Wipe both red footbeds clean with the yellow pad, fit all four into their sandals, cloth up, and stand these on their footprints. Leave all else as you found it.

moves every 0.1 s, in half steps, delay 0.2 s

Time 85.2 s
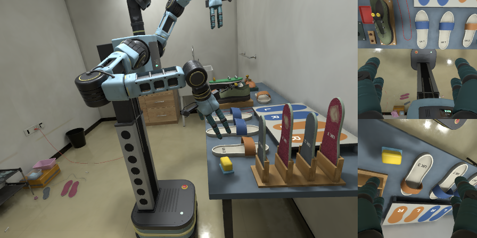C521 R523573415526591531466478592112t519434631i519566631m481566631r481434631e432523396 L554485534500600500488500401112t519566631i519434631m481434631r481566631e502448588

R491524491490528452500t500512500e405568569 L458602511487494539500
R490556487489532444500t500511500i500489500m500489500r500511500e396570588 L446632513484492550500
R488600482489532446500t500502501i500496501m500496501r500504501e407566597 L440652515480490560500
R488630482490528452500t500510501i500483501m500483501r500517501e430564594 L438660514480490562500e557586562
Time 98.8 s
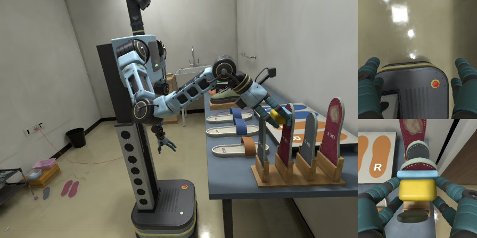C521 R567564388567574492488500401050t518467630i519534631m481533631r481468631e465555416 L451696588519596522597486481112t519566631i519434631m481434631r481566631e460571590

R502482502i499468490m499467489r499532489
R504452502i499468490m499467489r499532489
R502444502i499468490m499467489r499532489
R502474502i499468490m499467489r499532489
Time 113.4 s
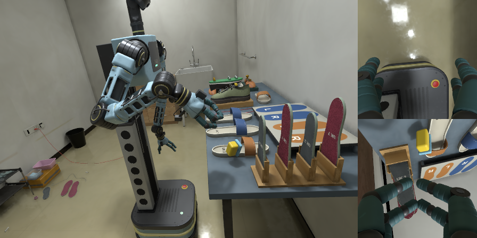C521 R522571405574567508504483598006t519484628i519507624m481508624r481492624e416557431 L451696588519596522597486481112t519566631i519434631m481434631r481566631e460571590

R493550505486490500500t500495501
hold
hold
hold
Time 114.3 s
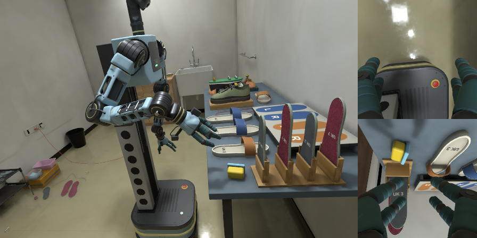C521 R520582406574567507495496600039t519472631i519528631m481528631r481472631e412556436 L451696588519596522597486481112t519566631i519434631m481434631r481566631e460571590

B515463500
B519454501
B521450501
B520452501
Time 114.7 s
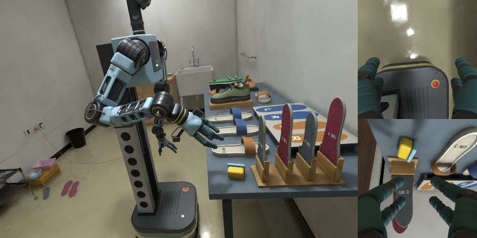C521 R523581395574567506495496600039t519472631i519528631m481528631r481472631e416556421 L454696577519596522597485481112t519566631i519434631m481434631r481566631e464571575

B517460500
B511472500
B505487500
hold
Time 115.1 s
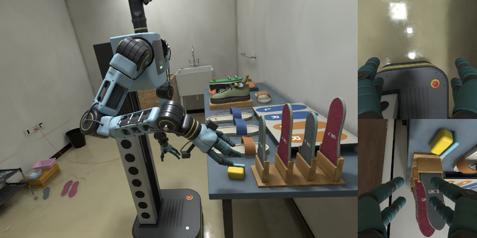C521 R529583373573568507495495600039t519472631i519528631m481528631r481472631e422556403 L460696556518596523597486481112t519566631i519434631m481434631r481566631e469571557

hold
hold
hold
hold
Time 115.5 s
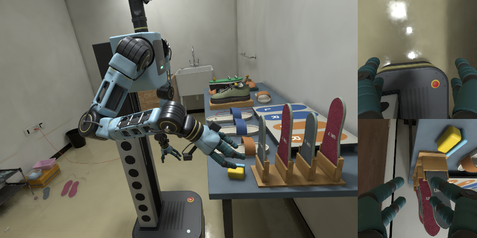C521 R529582373574567507495496600039t519472631i519528631m481528631r481472631e422556403 L460696555519596522597485481112t519566631i519434631m481434631r481566631e469571557

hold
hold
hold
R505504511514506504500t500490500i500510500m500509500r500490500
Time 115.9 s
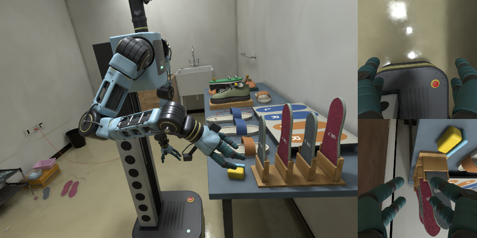C521 R529582372574567507495495600039t519472631i519528631m481528631r481472631e422556402 L460696554519596523597486481112t519566631i519434631m481434631r481566631e469571556

R512512518531514510500t500480500i500520500m500520500r500480500
R520522531554524519500r500481500
R525528542573532526500i500513500
R528530548583536531500
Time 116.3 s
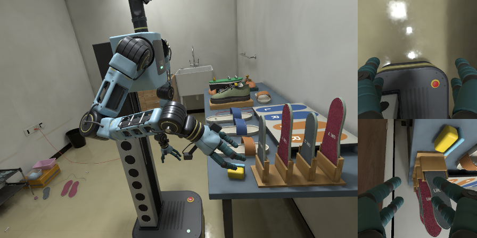C521 R531584375571569512502480598070t519456631i519542631m481542631r481458631e425557401 L460696555519596522597486481112t519566631i519434631m481434631r481566631e469571556

R528530548584540537500
R524530547581540543500
R520528545578542548500
R517528541576542552500e562520492
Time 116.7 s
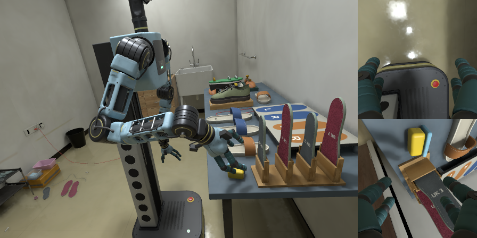C521 R535589382563572530526444579079t519452631i519548631m481547631r481453631e434561399 L460696555519596522597486481112t519566631i519434631m481434631r481566631e469571556

R513528536571544558500e561518494
R510526532566544563500
R505526527562546566500
R501524520558546570500
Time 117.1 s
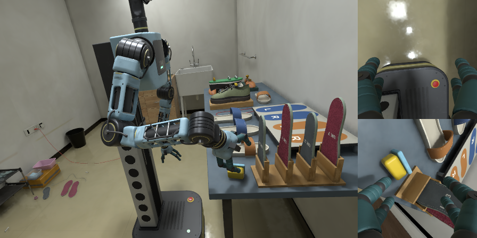C521 R538594389550572548562431539079t519452631i519548631m481548631r481452631e444564398 L460696555518596522597486481112t519566631i519434631m481434631r481566631e470571557

R500522516553548571500
R497520510549548575500
R495518505545548576500
R494514503536540567500e533490480
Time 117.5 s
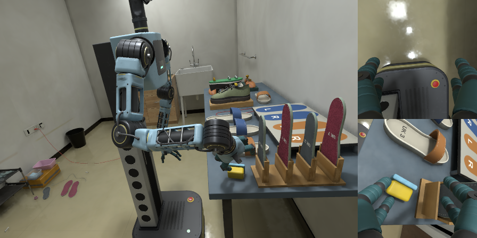C521 R538598393534571562592463493079t519452631i519548631m481548631r481452631e453565396 L460696555519596522597486481112t519566631i519434631m481434631r481566631e470571557

R496510501526532552500e521488477
R496506501516518530500
hold
hold
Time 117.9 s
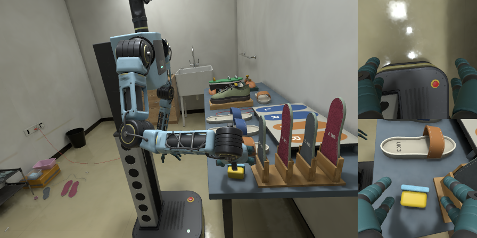C521 R537600394524569569596496471079t519452631i519548631m481548631r481452631e457564393 L460696554518596522597486481112t519566631i519434631m481434631r481566631e469571556

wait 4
R500500500
hold
hold
R500500502
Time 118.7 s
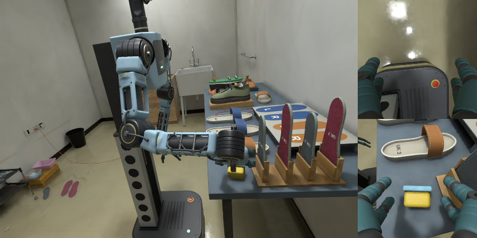C521 R537601394523568570595500469079t519452631i519548631m481548631r481452631e457564392 L460696555518596522597486481112t519566631i519434631m481434631r481566631e469571556

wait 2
R500510502500502500500
R500522502500504502500
R498538502498506502500
R498548502498506500500
R498550502
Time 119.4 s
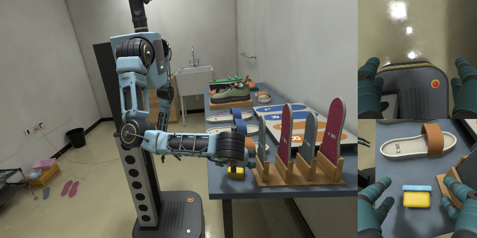C521 R537603394523568570595500468079t519452631i519548631m481548631r481452631e457564393 L460696555518596522597486481112t519566631i519434631m481434631r481566631e469571556

R500544502
R500532502
R500522502
hold
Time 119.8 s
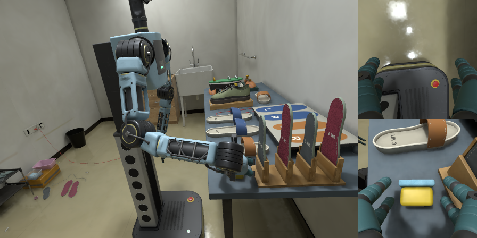C521 R537612394525568569594500466079t519452631i519548631m481548631r481452631e458565394 L460696555518596522597486481112t519566631i519434631m481434631r481566631e469571556

hold
hold
hold
R498500500t500512500i500488500m500488500r500512500
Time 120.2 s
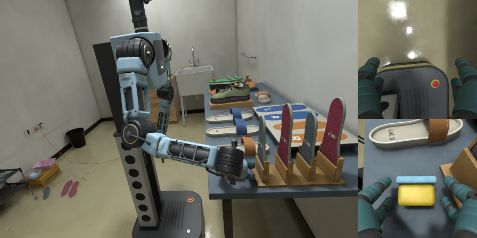C521 R537613394525568569594500466079t519452631i519548631m481548631r481452631e458565395 L460696555518596522597486481112t519566631i519434631m481434631r481566631e469571556

hold
Rt500511500i500488500m500488500r500512500
Rt500512500i500488500m500488500r500512500
R500498500t500501500i500498500m500499500r500501500
Rt500506499i500489499m500493499r500507499
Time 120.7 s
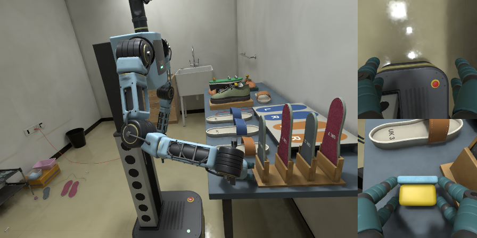C521 R537614394525568569594500466058t519464631i519538631m481536631r481464631e458565395 L460696555519596522597486481112t519566631i519434631m481434631r481566631e469571556

Rt500512497i500479496m500484497r500514497
Rt500517496i500474494m500478495r500521495
Rr500519496
Ri500475495
Rt500515498
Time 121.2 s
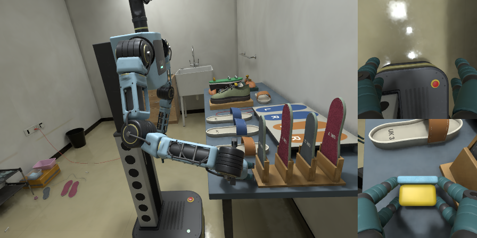C521 R537613394525568569594500466056t519465631i519537631m481534631r481467631e458565394 L460696555518596522597486481112t519566631i519434631m481434631r481566631e469571556

hold
R498494502
R498486502
R498474504496498498500
R497466506491492493500
R493466509480480483500
R488474513465468473500
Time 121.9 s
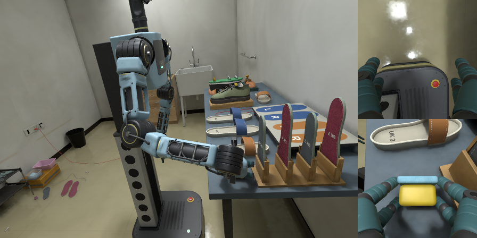C521 R537611394525569568594499466056t519464631i519537631m481534631r481467631e457565394 L460696555518596522597486481112t519566631i519434631m481434631r481566631e469571556

R486482516454460466500
R486486518451456461500
R486488518449454461500
R484490518449452459500
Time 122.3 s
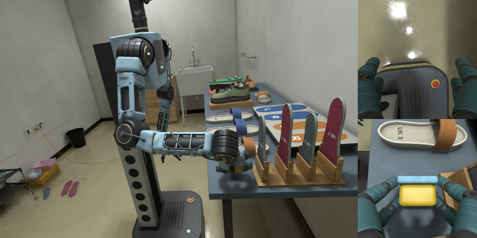C521 R535607395525578557597479486056t519464631i519537631m481534631r481467631e450564394 L460696555518596522597486481112t519566631i519434631m481434631r481566631e469571556

R484490518447452459500
R484490518447452459500
R484492518447454459500
R486496518449454459500
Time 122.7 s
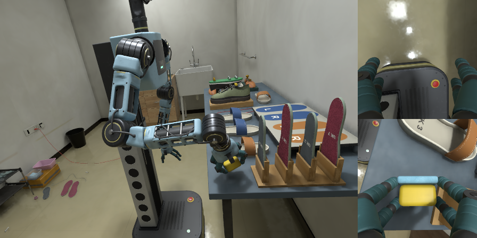C521 R532606398532587539588458522056t519464631i519537631m481534631r481467631e439561394 L460696555518596522597486481112t519566631i519434631m481434631r481566631e469571556

R488498519449454461500
R490502519447454461500
R490504517447454459500
R490508517447454459500
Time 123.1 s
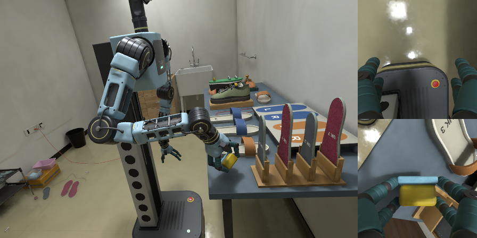C521 R530605400544587522566452558056t519464631i519537631m481534631r481467631e429557395 L460696555519596522597486481112t519566631i519434631m481434631r481566631e469571556

R490510517447454459500
R492510515447454459500
R492512515447454459500
R492512515447452459500
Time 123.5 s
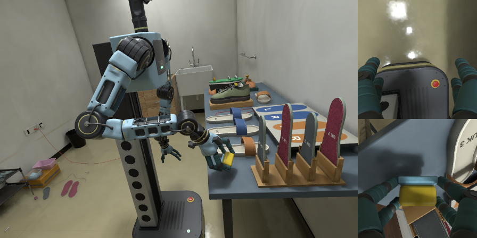C521 R529607403562578508531466589056t519464631i519537631m481534631r481467631e420551396 L460696555519596522597486481112t519566631i519434631m481434631r481566631e469571556

R492512513451456461500
R492514513458462466500
R495518509469472476500
R497522506480484485500
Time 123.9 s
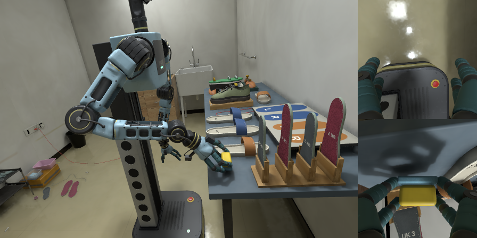C521 R528608405576565506503487599056t519464631i519537631m481534631r481467631e415546396 L460696555519596522597486481112t519566631i519434631m481434631r481566631e469571556

R499524504491492493500
R500520502
R500514500
R500508500
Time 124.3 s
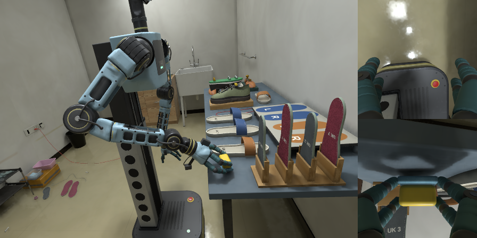C521 R528612406581559506493499600056t519464631i519537631m481534631r481467631e415547396 L460696555519596522597486481112t519566631i519434631m481434631r481566631e469571556

hold
hold
hold
R500498500498500500500t500508499i500487498m500490498r500509499
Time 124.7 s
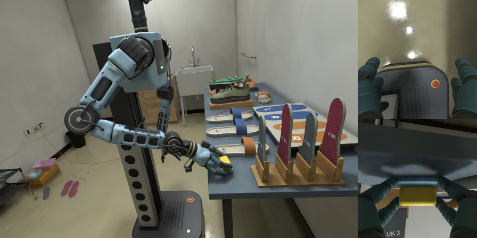C521 R528613406581559507493499600056t519464631i519537631m481534631r481467631e416547396 L460696555519596522597486481112t519566631i519434631m481434631r481566631e469571556

R500496500t500501500i500501500m500501500r500501500
R500496500t500498500i500502500m500502500r500498500
R500496500t500496500i500504500m500504500r500496500
Rt500489500i500509500m500511500r500488500
Rt500490500i500510500m500511500r500488500
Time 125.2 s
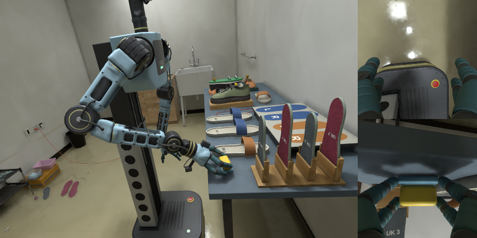C521 R528613405581559506493500600061t519462631i519540631m481536631r481465631e415547396 L460696555519596522597486481112t519566631i519434631m481434631r481566631e469571556

Rt500494500i500505500m500508500r500491500
Rm500503500r500496500
R496490501t500496500i500503500m500505500r500494500
R490474501r500495500
